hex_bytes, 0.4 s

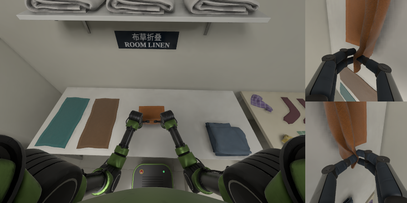R 94 846 411, 0 76 65, 0 -65 76, 0, tips 0 -6 141, 12 8 145, -12 8 145. L -109 846 411, -1 76 65, 1 65 -76, 0, tips 0 7 141, 12 -9 144, -12 -8 144. Base. Head 0 55. Camera 1802, 0 82 57, 100 0 0

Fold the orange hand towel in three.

7F657F7BC7A97FB802FFF8008008008008008008008008007FFA7F7BF8587FD7FDFFF800800800800800800800800800800800800800800
